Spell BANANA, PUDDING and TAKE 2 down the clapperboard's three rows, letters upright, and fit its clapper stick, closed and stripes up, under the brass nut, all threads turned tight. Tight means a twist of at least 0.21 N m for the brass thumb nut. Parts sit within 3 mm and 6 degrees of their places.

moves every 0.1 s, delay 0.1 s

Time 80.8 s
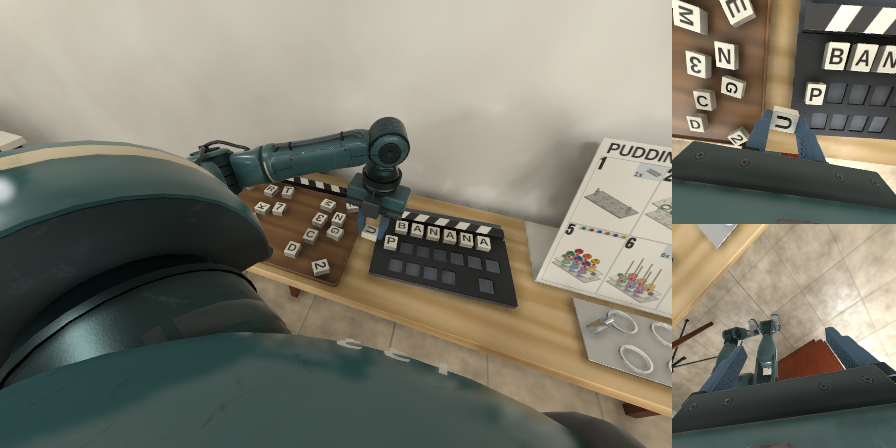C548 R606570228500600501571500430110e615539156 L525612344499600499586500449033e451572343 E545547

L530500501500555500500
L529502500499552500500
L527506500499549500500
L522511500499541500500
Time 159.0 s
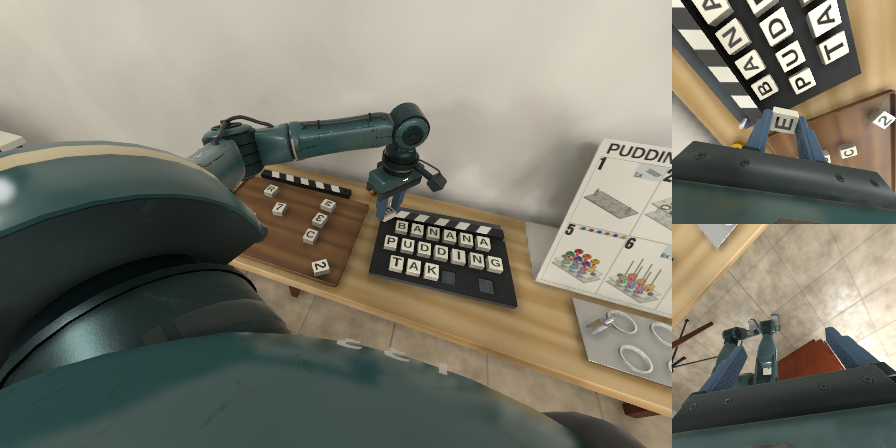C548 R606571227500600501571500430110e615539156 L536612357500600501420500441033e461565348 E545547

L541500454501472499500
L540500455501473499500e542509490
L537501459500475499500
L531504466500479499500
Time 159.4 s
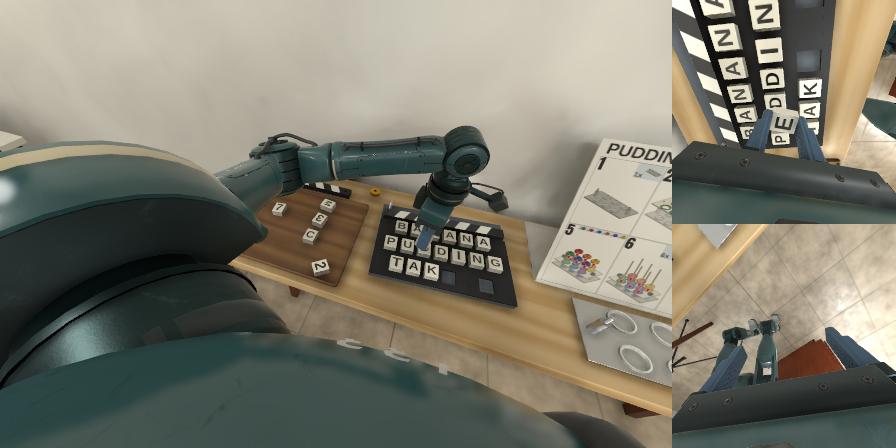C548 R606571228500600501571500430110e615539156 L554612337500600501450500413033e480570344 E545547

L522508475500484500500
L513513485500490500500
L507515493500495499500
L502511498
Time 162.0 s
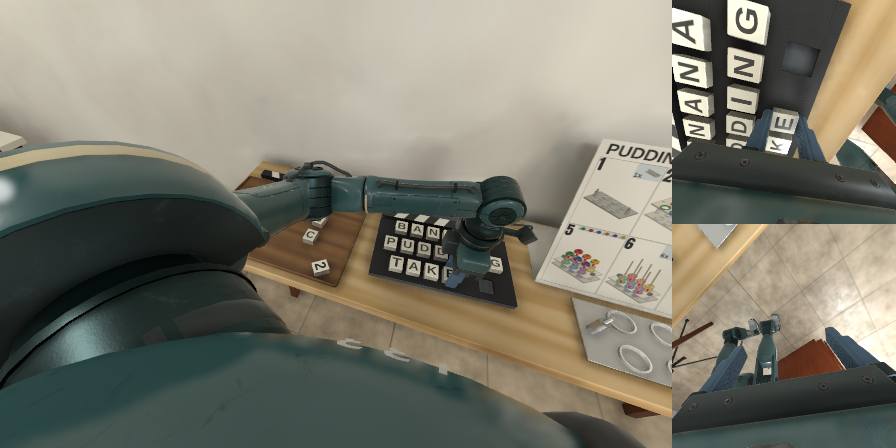C548 R606571227500600501571500430110e615539156 L565625324500600500475500403036e491578337 E545547

hold
L500497500
L500490500
L499482501
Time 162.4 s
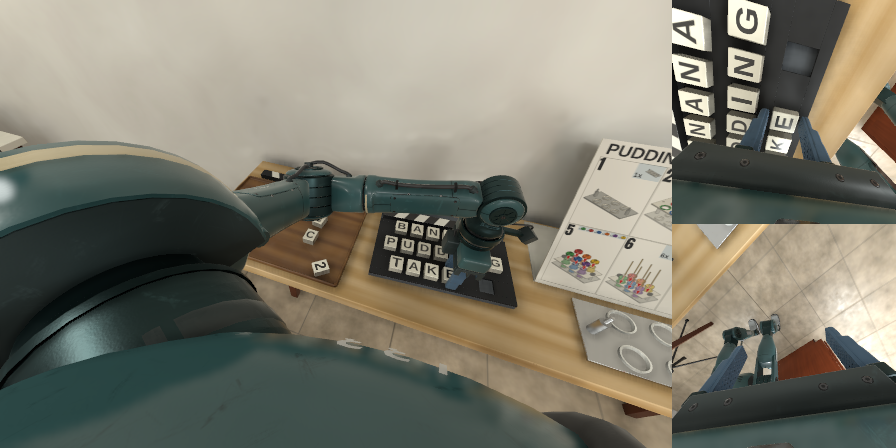C548 R606571227500600501571500430110e615539156 L565624324500600500475500403042e491577337 E545547

L495476501500502500500
L485476502500506501500e490486511
L469483503500513501500e473483517
L454491504499519501500e458486518
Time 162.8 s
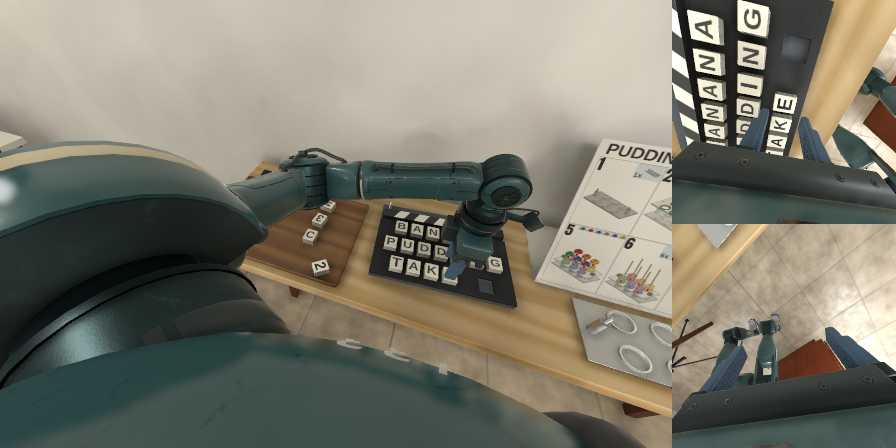C548 R606571228500600501571500430110e615539156 L561614325500600500469500405042e489574340 E545547

L445497505499523501500
L443499505499524501500
L441500505499525501500
L441501504499525500500
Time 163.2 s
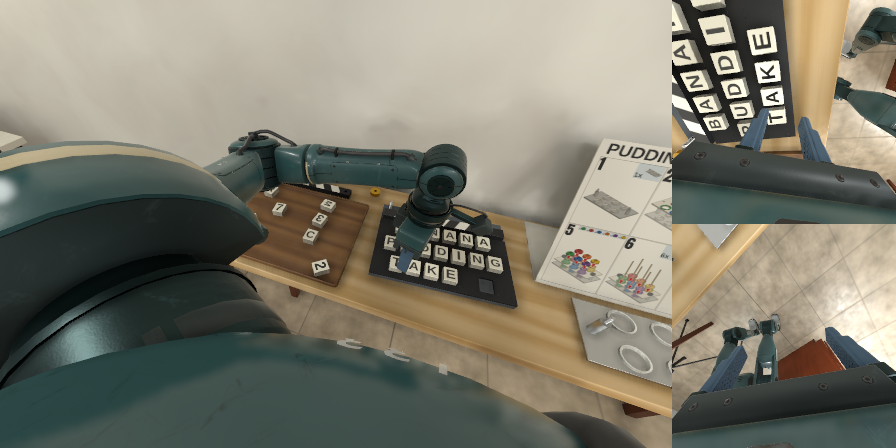C548 R606571227500600501571500430110e615539156 L537613327500600501439500421042e468568346 E545547

L442501505499524500500
L442501505499524501500
L444503504499524501500
L451507504499521501500
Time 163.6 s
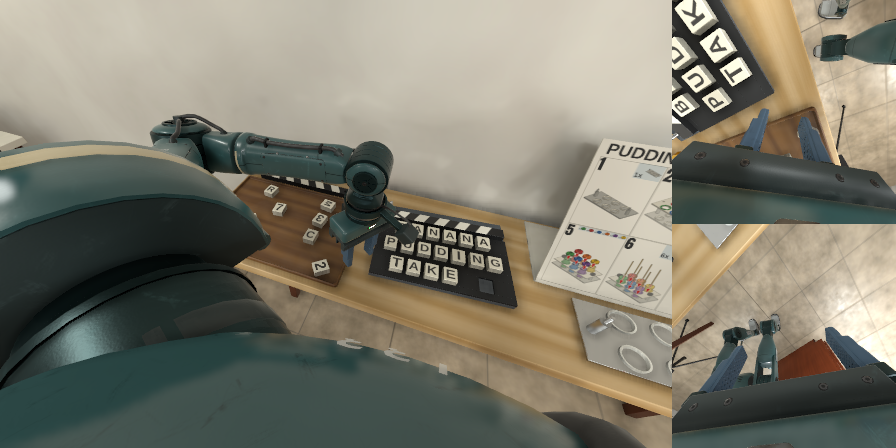C548 R606571227500600501571500430110e615539156 L513613329500600501415501448042e441561345 E545547

L460512503499517501500
L471515502499512500500
L484514502500507500500
L493510501500503500500
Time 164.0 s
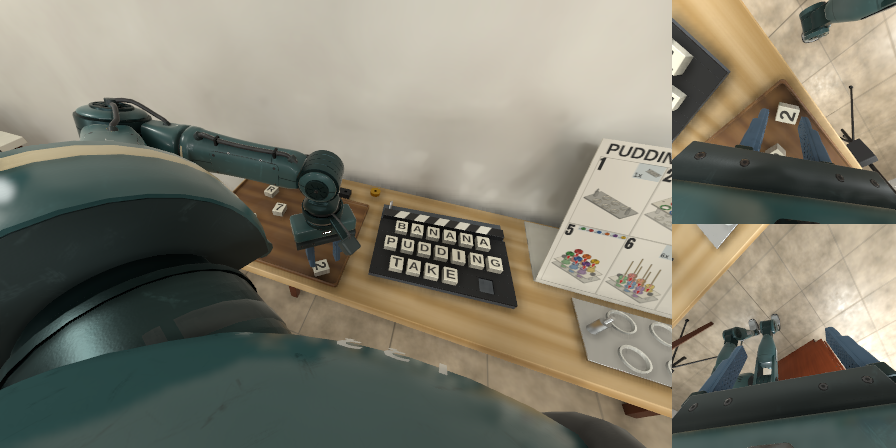C548 R606571227500600501571500430110e615539156 L497618331500600500405501468042e423552338 E545547

L498506501
hold
L500501500
hold
hold
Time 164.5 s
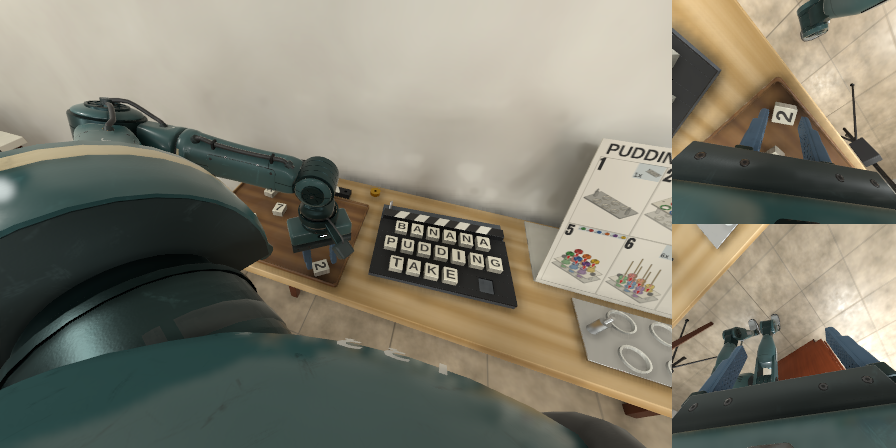C548 R606571227500600501571500430110e615539156 L496621331500600500405501470042e422551337 E545547

L499503501
L499507502
L499511502
L500512500
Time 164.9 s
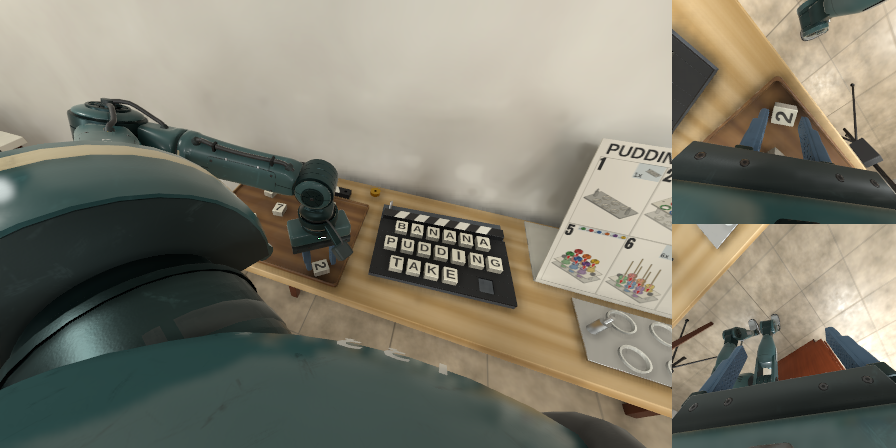C548 R606571228500600501571500430110e615539156 L496623332500600500405500470042e422551337 E545547

L500509500500499500500
L500505500
hold
hold
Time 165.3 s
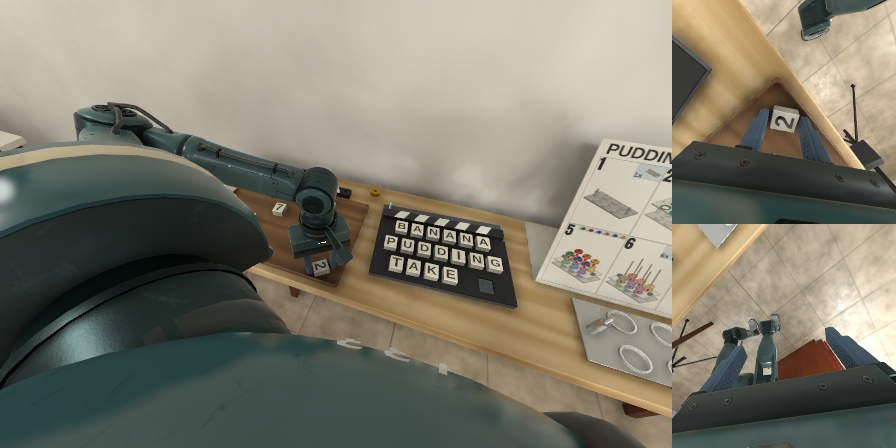C548 R606571228500600501571500430110e615539156 L496626332500600500405500469042e422553337 E545547

L500500500500500500486
hold
hold
hold
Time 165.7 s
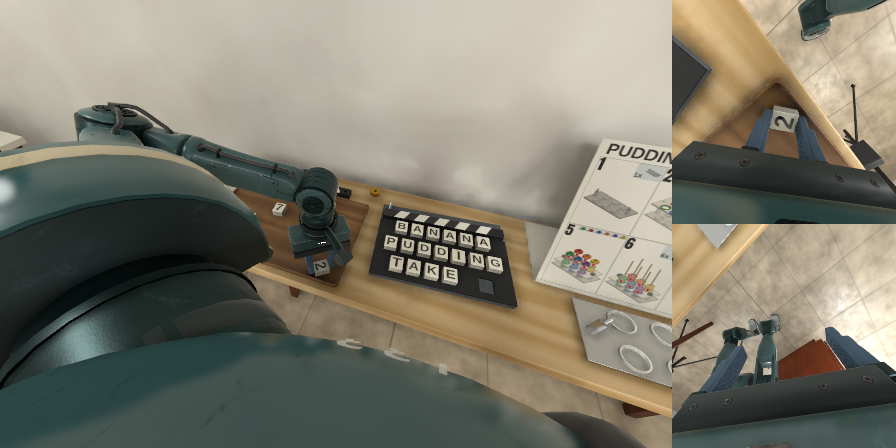C548 R606571228500600501571500430110e615539156 L496626332500600500405500469033e422553337 E545547

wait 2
L500490500
L501480500
L505475499500499500500
L512475499500496500500
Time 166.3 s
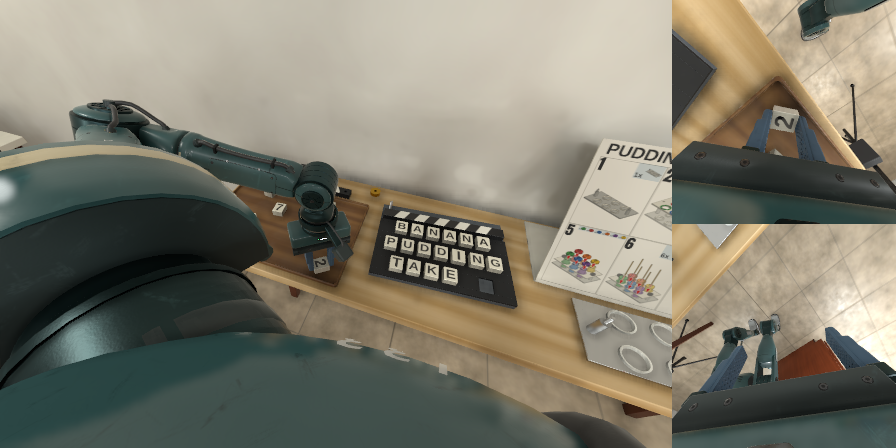C548 R606571227500600501571500430110e615539156 L496622332500600500405500469033e422551337 E545547

L527480497500491500500
L543488495501486501500
L555495493501482501500
L561499492501480500500
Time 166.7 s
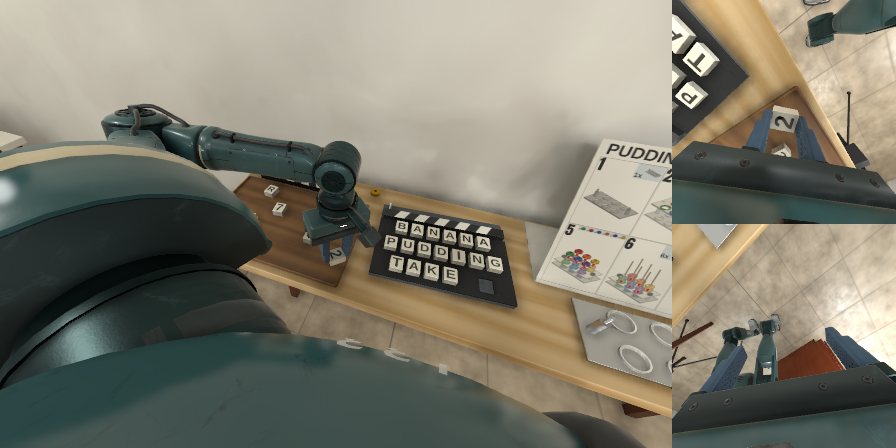C548 R606571227500600501571500430110e615539156 L507613330500600500410500457033e432557342 E545547

L562501491501480499500
L563501491501480499500
L563500491501480499500
L563500491501479499500
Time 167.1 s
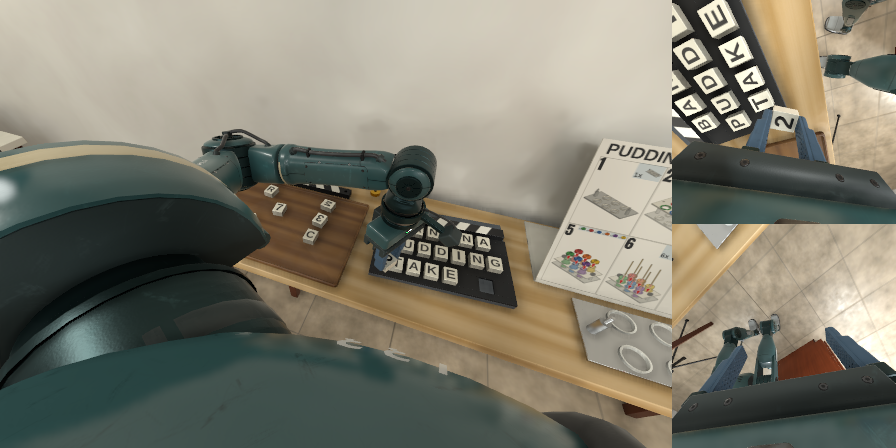C548 R606571227500600501571500430110e615539156 L533613326499600500426500432033e461569346 E545547

L563500491501479499500
L562500492501480499500
L560500492501481499500
L557500492501482499500
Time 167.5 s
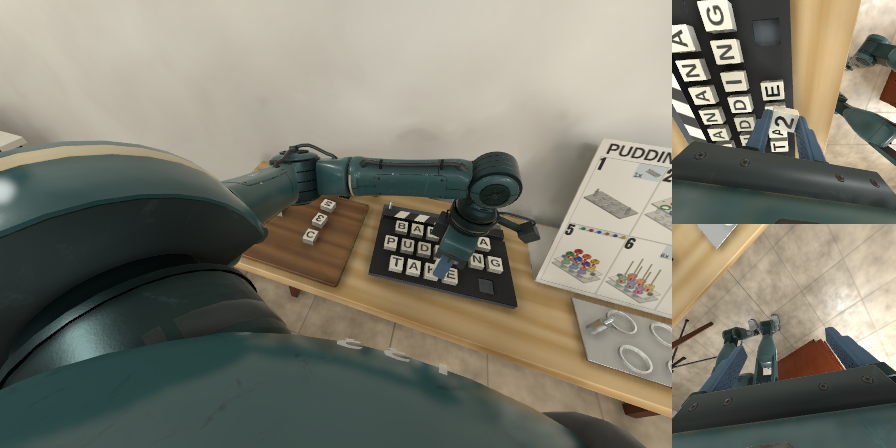C548 R606571227500600501571500430110e615539156 L560613322499600500451499413033e489572341 E545547

L547503494501485499500
L535508496501489498500
L521513498501493498500
L510515499500496499500e506501495
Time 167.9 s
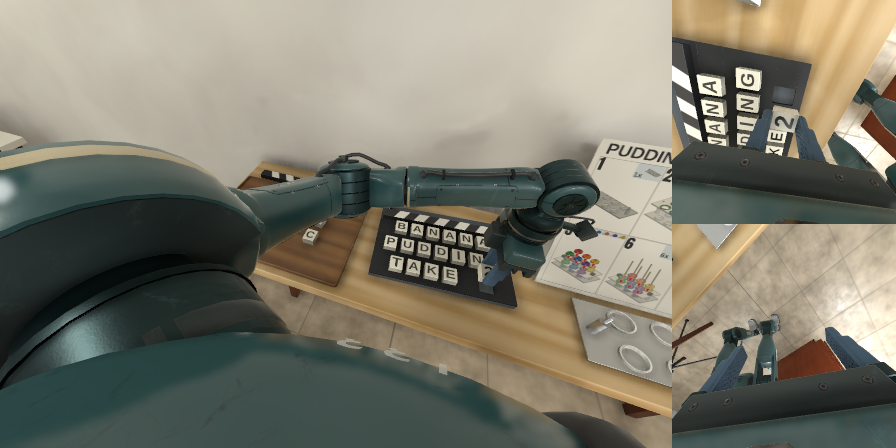C548 R606571228500600501571500430110e615539156 L580615319499600500471500404033e507571332 E545547

L503511500
L501505501
hold
hold
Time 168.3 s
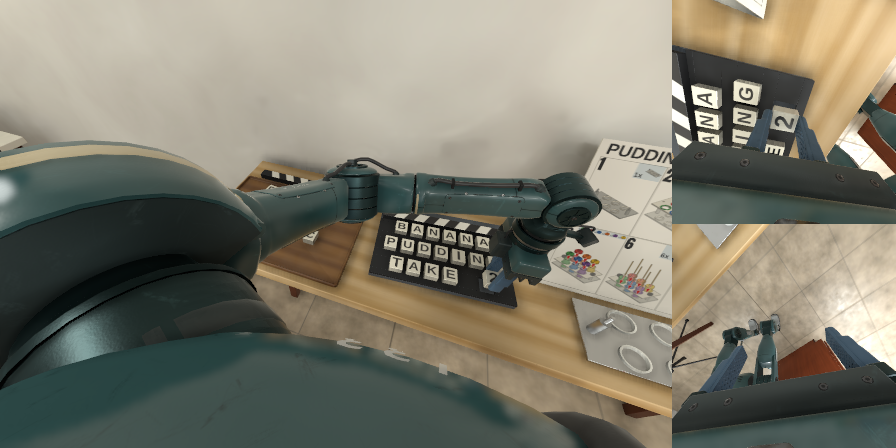C548 R606571228500600501571500430110e615539156 L583619319500600500475500403033e509572331 E545547

hold
L500503501
L500506501
L500509501
L500510500
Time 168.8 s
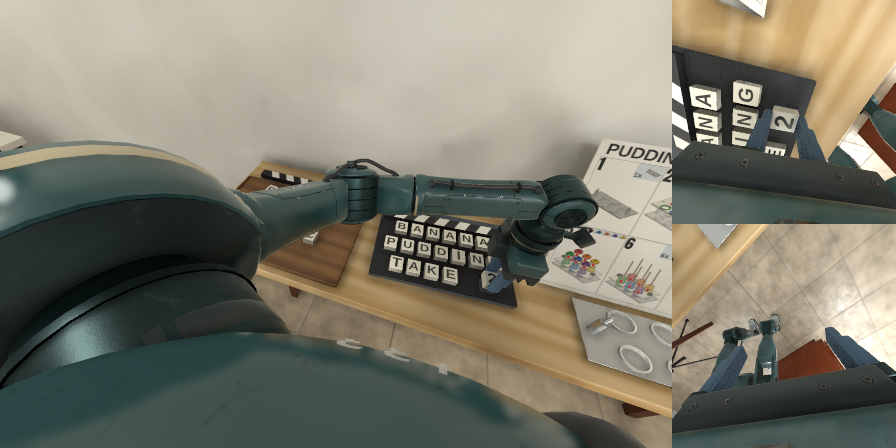C548 R606571227500600501571500430110e615539156 L583621319500600500475500403033e509572330 E545547

L500509500
L500507500
L500505500
hold
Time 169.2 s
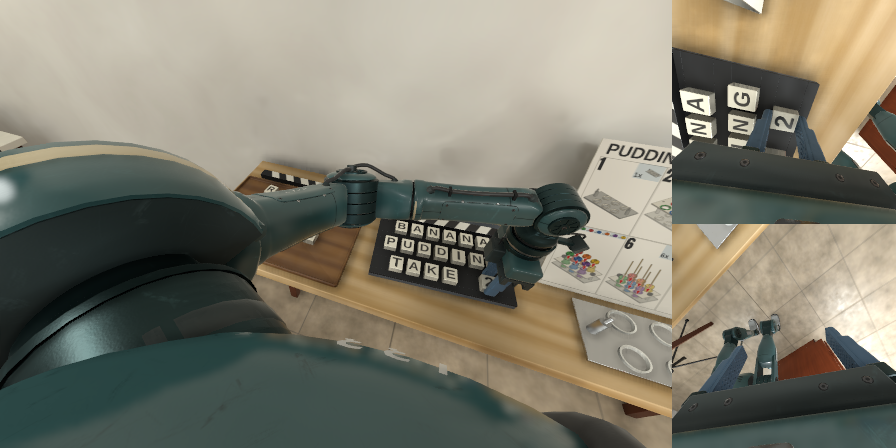C548 R606571228500600501571500430110e615539156 L583624319500600500475500403033e508574330 E545547

hold
L500500500
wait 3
L500500500500500500510
L500500500500500500509
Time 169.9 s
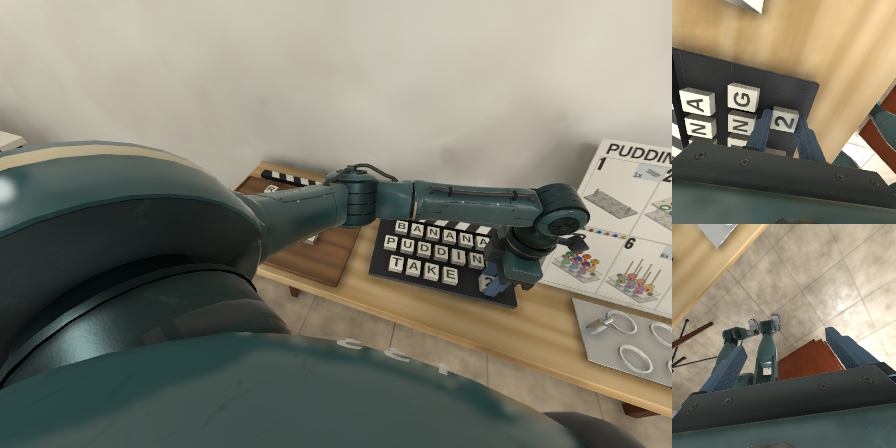C548 R606571227500600501571500430110e615539156 L583624319500600500475500403033e508574330 E545547

hold
hold
L500497500
L500490500
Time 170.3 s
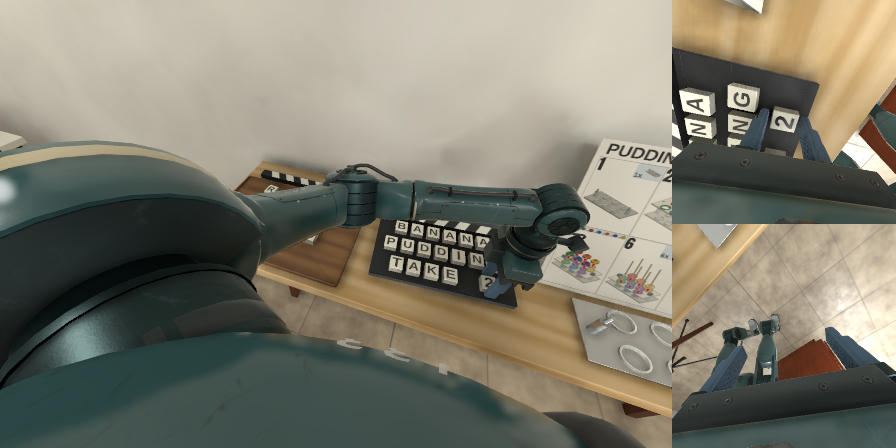C548 R606571228500600501571500430110e615539156 L583624319500600500475500403042e508574330 E545547

L498482502500498500500
L495476505500495500500
L488475512500488500497
L476482523500475500500
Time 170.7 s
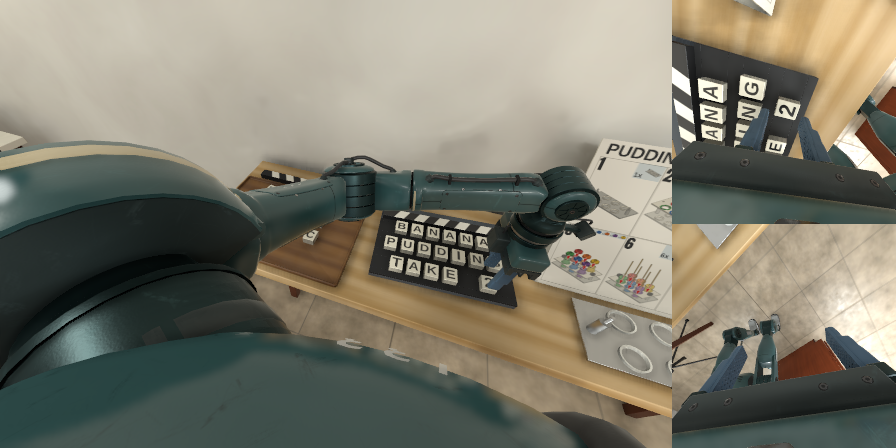C548 R606571228500600501571500430110e615539156 L582616321500600500480500402042e508571331 E545547

L465490534500463500500
L458497541500456500500e457499523
L455499543501453500500e454496522
L454500544501452500500e453499516
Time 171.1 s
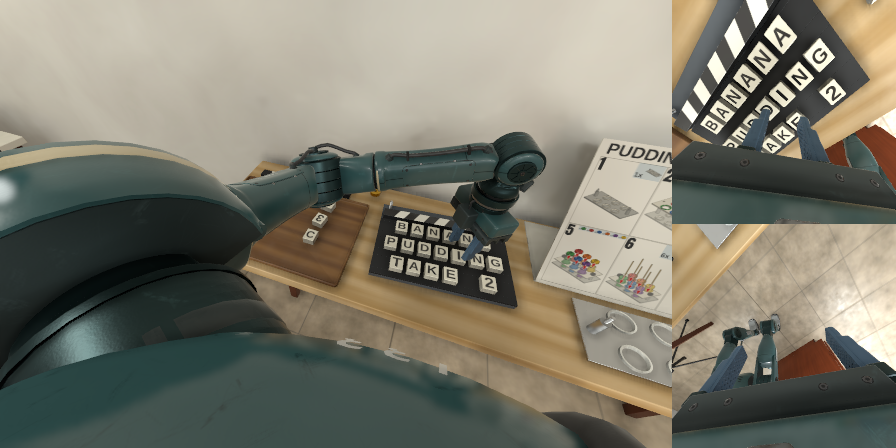C548 R606571227500600501571500430110e615539156 L566612336500600500535500406039e495571339 E545547

L454500544500452500500e455502511
L455500544500452500500e457501508
L454500544501451500500
L454500545501451500500
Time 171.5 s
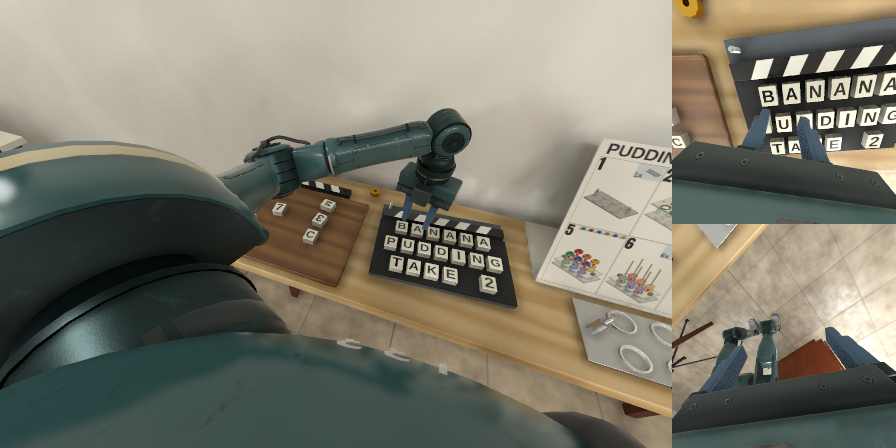C548 R606571227500600501571500430110e615539156 L546612355500600499588500452039e475571345 E545547

L455500545501452500500
L455500545501452500500
L455500544501452500500
L455500544501452500500
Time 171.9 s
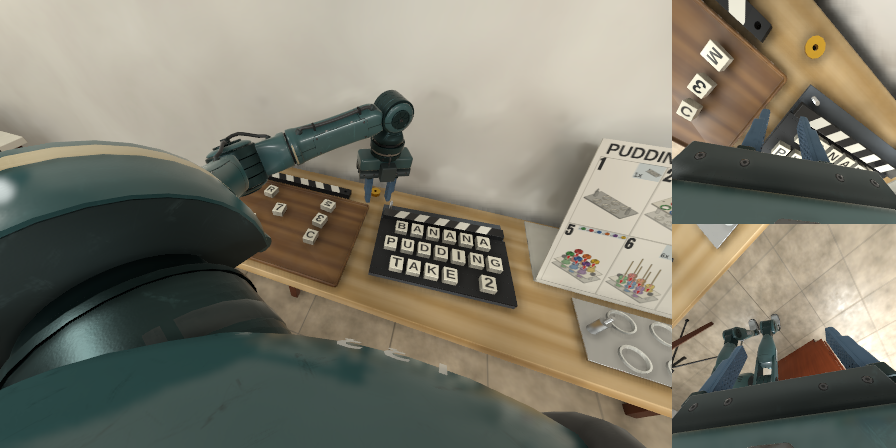C548 R606571228500600501571500430110e615539156 L527612374500600500598500522039e460570345 E545547

L455500545501452500500
L456502543501454500500
L461506539501459500500e488493500
L469511531501468500500
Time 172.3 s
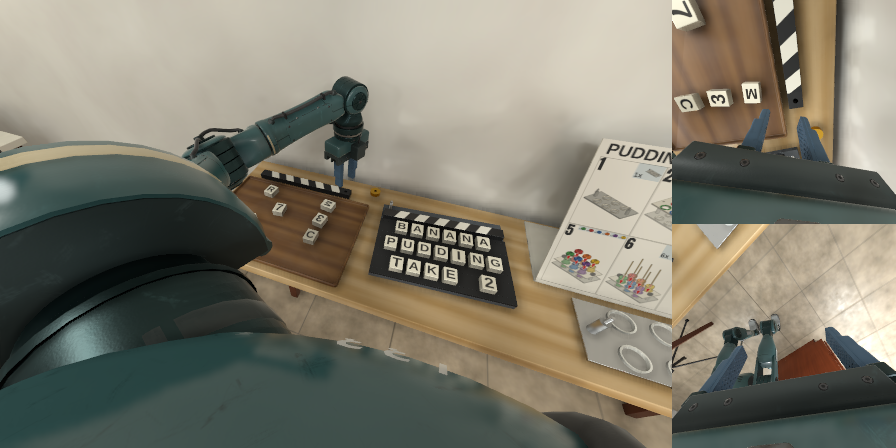C548 R606571227500600501571500430110e615539156 L507613393500600499561500579039e451568345 E545547

L478514522501476500500
L488513512501487500500
L495510506500494500500
L499505502
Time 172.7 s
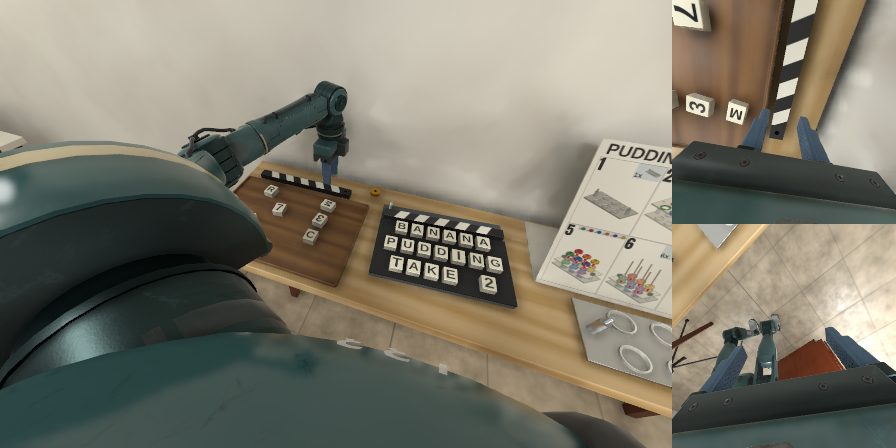C548 R606571227500600501571500430110e615539156 L499618401500600500534500594039e449568345 E545547

L500502500
hold
hold
L501500500
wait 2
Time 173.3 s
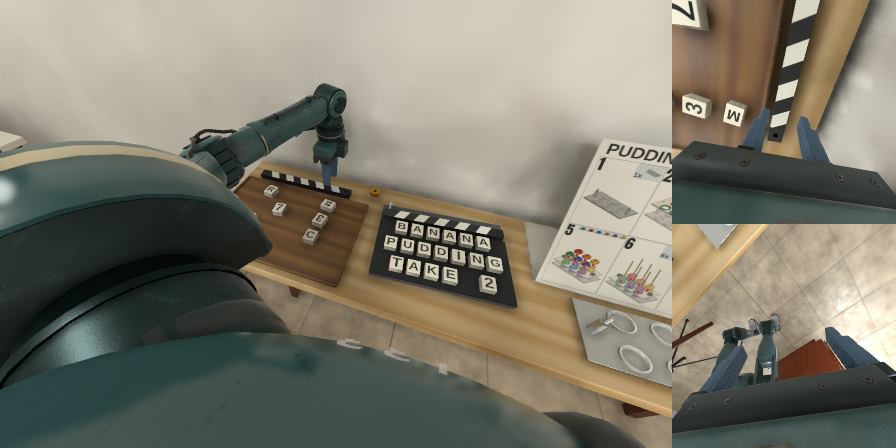C548 R606571227500600501571500430110e615539156 L499619401500600499533501594039e449568345 E545547

L500500500
L500501500
L498504499
L498509498
L498513498
L499515498
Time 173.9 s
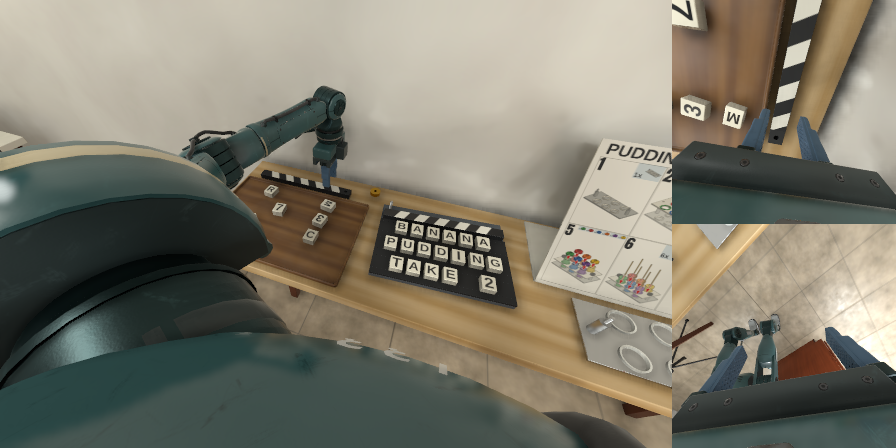C548 R606571228500600501571500430110e615539156 L498621401500600499534500594039e449569344 E545547

L499514500
L500512500
L500507500
L500503500
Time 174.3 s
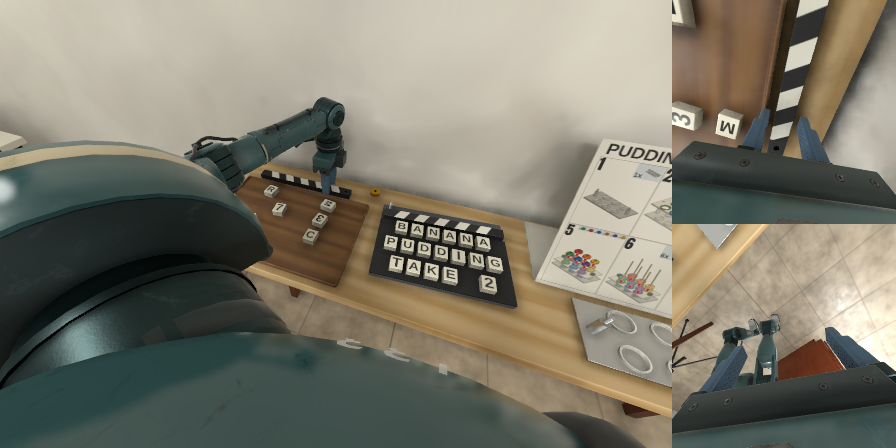C548 R606571228500600501571500430110e615539156 L498627400500600499534501594039e449571343 E545547

L500503500
L500503500500500500476
hold
hold
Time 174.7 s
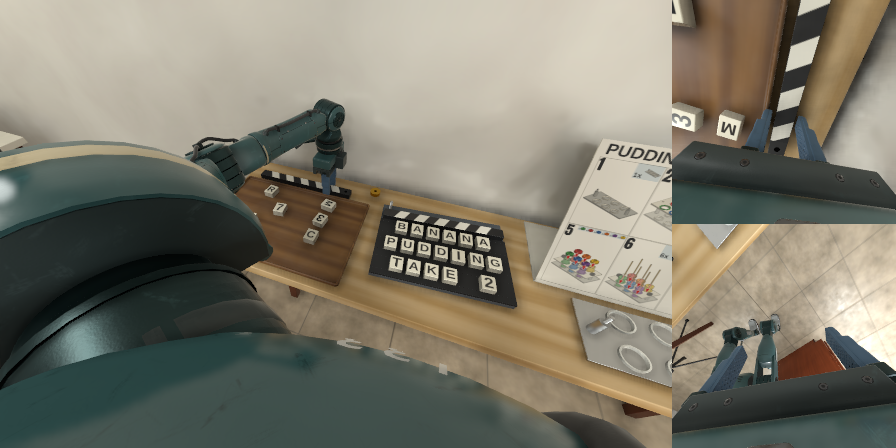C548 R606571228500600501571500430110e615539156 L498627400500600499534501594030e449571344 E545547

hold
hold
hold
L498490494
L497478487
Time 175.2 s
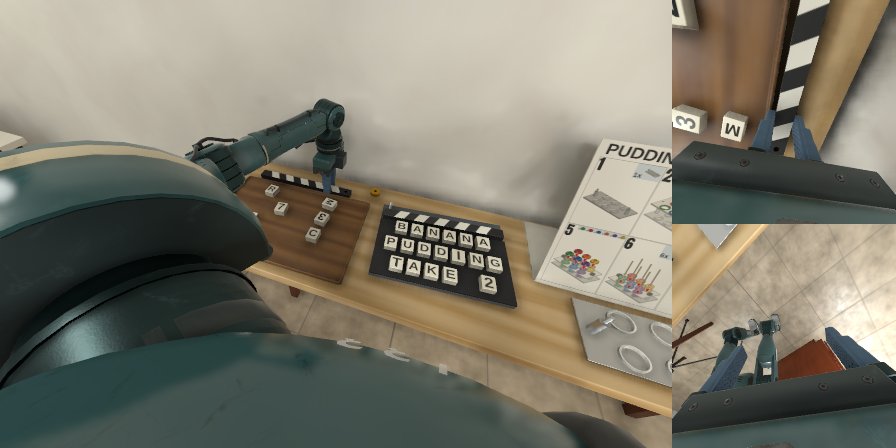C548 R606571228500600501571500430110e615539156 L498627400500600499534501594025e449571343 E545547

L497470480501501500500
L499471473500502500500
L502475467499505501500
L506481463499510501500
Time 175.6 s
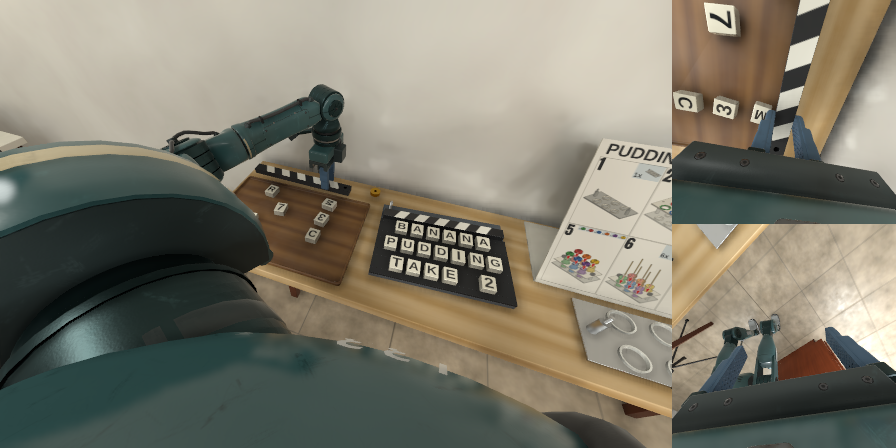C548 R606571227500600501571500430110e615539156 L497615391501600500535499594025e441568342 E545547

L510487461499516500500
L513492460499521500500
L516496459499525501500
L519499458499530501500e502500501
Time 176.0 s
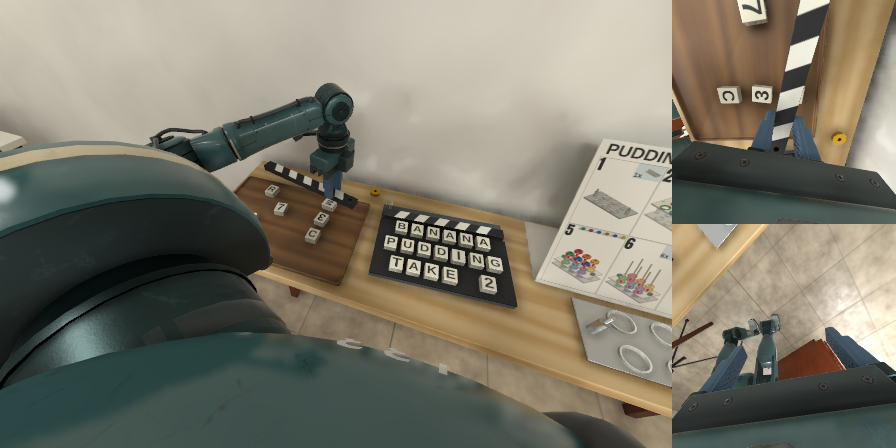C548 R606571228500600501571500430110e615539156 L502610374500600500558500581025e436566341 E545547

L523500458499536500500
L525500460499540500500
L528500462499545500500
L530500467499547500500
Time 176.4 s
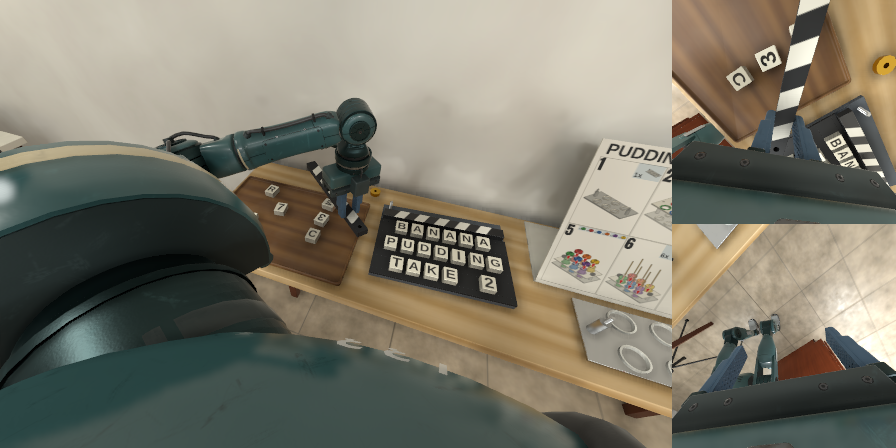C548 R606571227500600501571500430110e615539156 L512610356500600500592500538025e439568341 E545547

L530500473499547500500e527503507
L529500479499547500500e527497508
L529500486499547500500e529497507
L530500492499548500500
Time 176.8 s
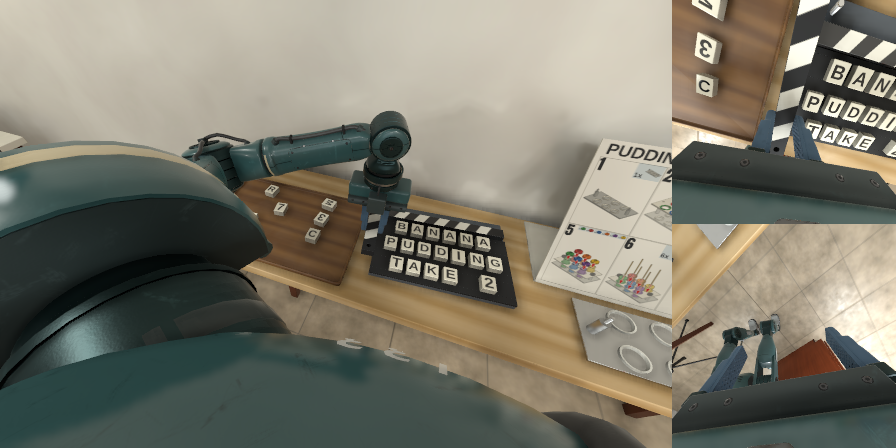C548 R606571228500600501571500430110e615539156 L525610345500600499595500469025e450570344 E545547

L529500499500548500500
L529500504500548500500
L526500511500545500500
L524499517500543500500
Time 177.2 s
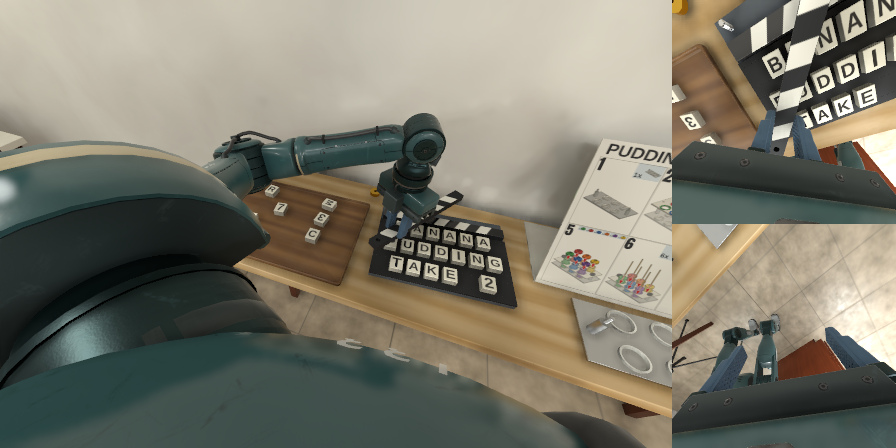C548 R606571228500600501571500430110e615539156 L538610345499600499551500414025e463570346 E545547

L519499522500538500500
L516500525500534500500
L512501527500528499500
L511502529500523499500
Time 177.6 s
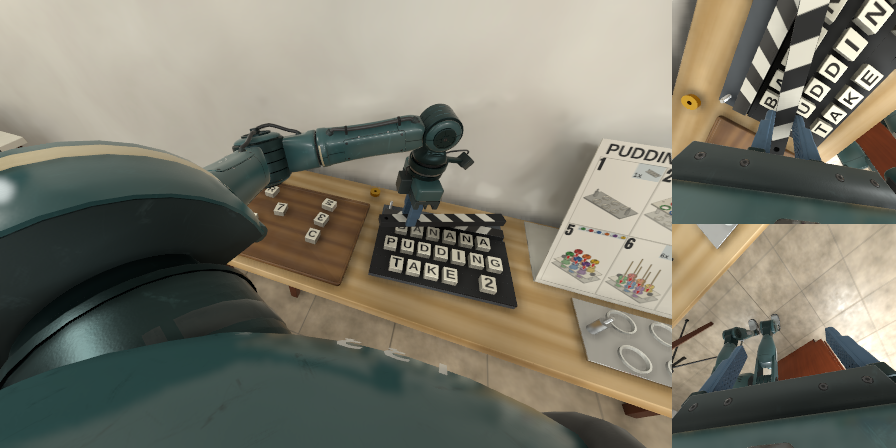C548 R606571228500600501571500430110e615539156 L546610355499600500500500400025e471567347 E545547

L510503530500517500500
L510505529500513500500
L510506527500508500500
L509506525
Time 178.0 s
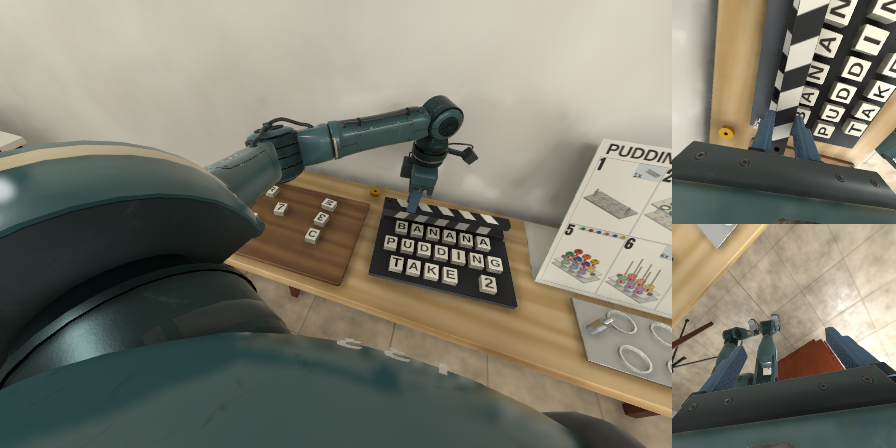C548 R606571227500600501571500430110e615539156 L550612367499600500476500403025e477564347 E545547

L507505521
L505503516
L503501509
L501500502500500499500
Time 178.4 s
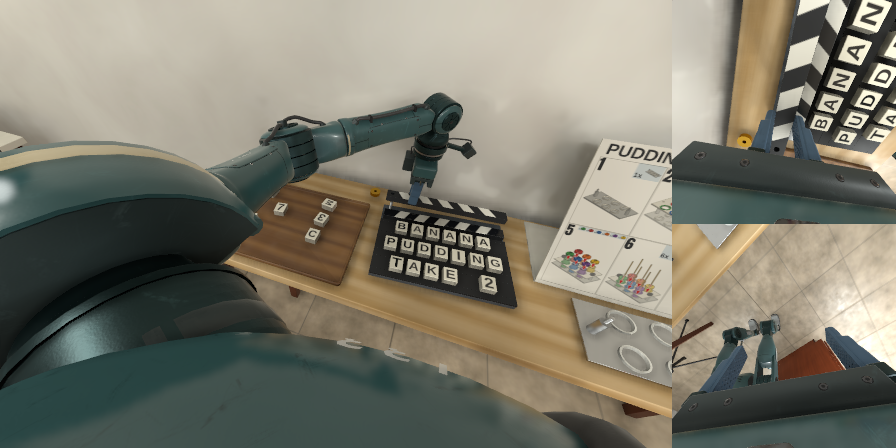C548 R606571227500600501571500430110e615539156 L553614375499600500475500403025e483563346 E545547

hold
hold
hold
L501501499500501498500
L501503499499501497500
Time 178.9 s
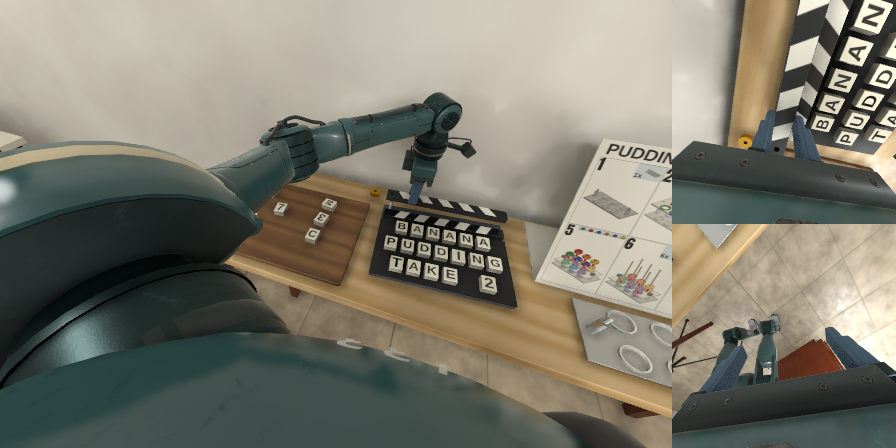C548 R606571227500600501571500430110e615539156 L553614375500600500475500403025e483563346 E545547

L501506499
L500507500500500499500
L500506500
L500505500
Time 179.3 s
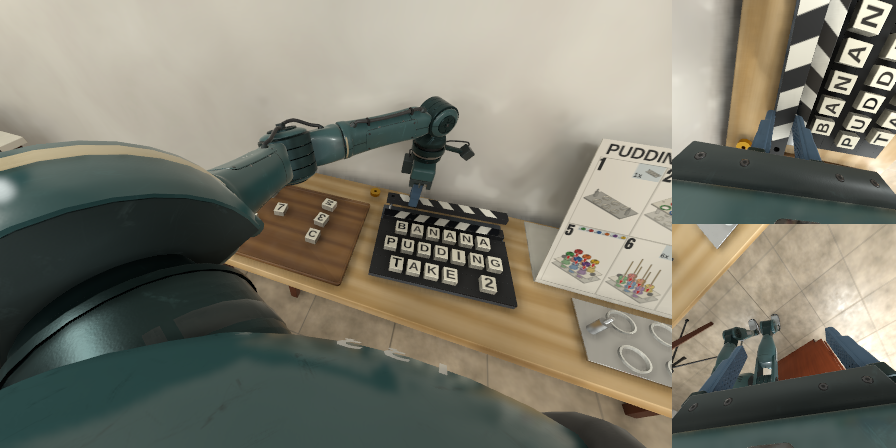C548 R606571227500600501571500430110e615539156 L553617375502600499474500403025e482564346 E545547

hold
hold
L500500500
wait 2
L500502500
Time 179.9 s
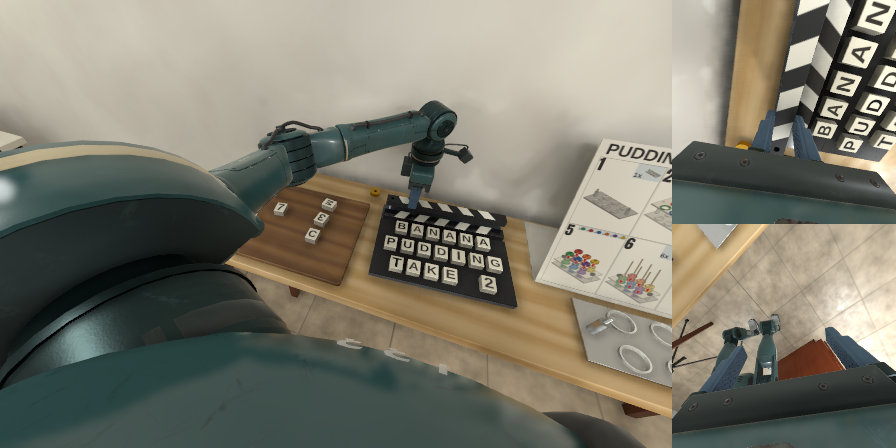C548 R606571227500600501571500430110e615539156 L553618375502600500474500403025e482565346 E545547

L500504500
L500506500
L500507500
L500507500
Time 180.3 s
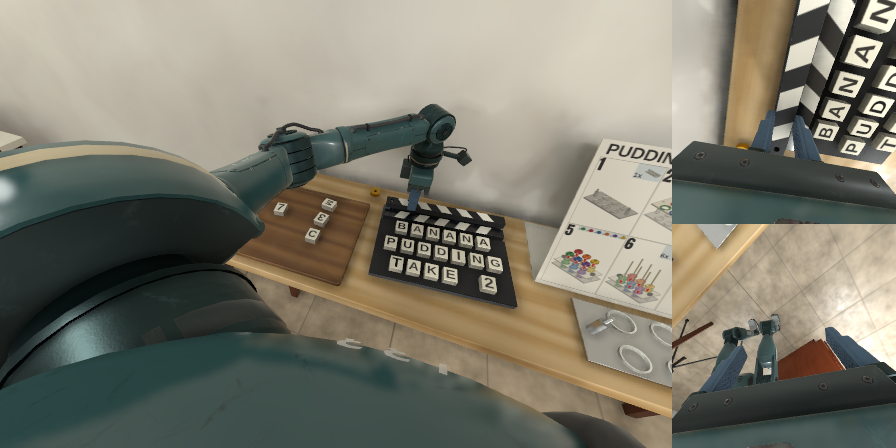C548 R606571227500600501571500430110e615539156 L553620375502600500474500403025e482566345 E545547

L500507500
L500506500
L500505499
hold
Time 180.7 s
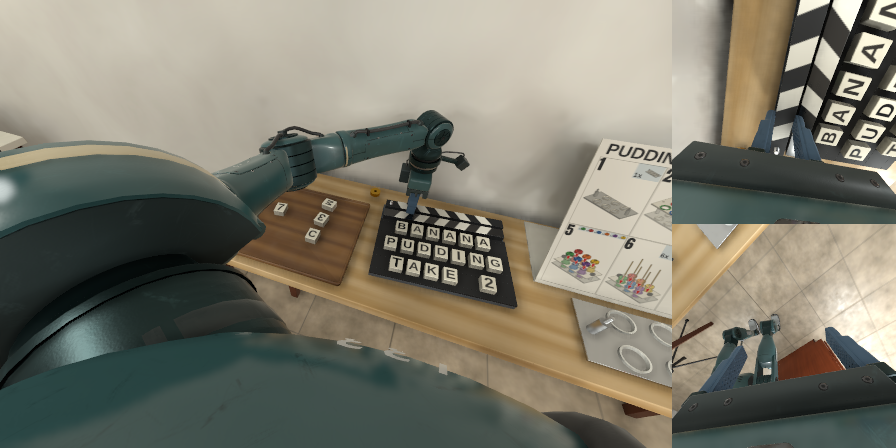C548 R606571227500600501571500430110e615539156 L553623375502600500474500403025e482567345 E545547

hold
hold
L500500500
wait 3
L500500500500500500510
L500500500500500500509
hold
